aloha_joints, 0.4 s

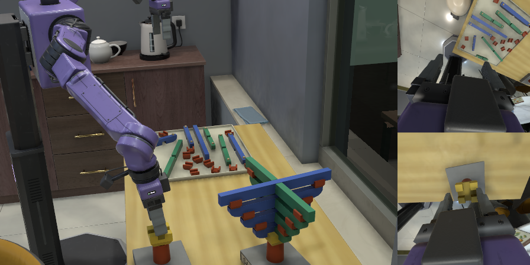R joints 74 111 65 51 -30 -71 -45, 107 -826 131, 14 -2 -99, -14 -99 0, 59. L joints 131 7 71 90 102 97 -138, 421 -55 402, 0 0 -100, 0 -100 0, 94. Torso joints 806. Base. Camera -189 -1789 772, 36 85 -39, 91 -41 -4
[2.293, 0.129, 1.236, 1.567, 1.786, 1.687, -2.402, 1.00, 1.290, 1.940, 1.131, 0.897, -0.524, -1.238, -0.788, 0.63, 0.806, 0.000, 0.000, 0.000]

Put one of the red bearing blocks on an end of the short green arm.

[2.292, 0.127, 1.237, 1.565, 1.786, 1.687, -2.401, 1.00, 1.088, 2.123, 1.381, 1.464, -0.799, -1.111, -0.612, 0.63, 0.806, 0.000, 0.000, 0.000]
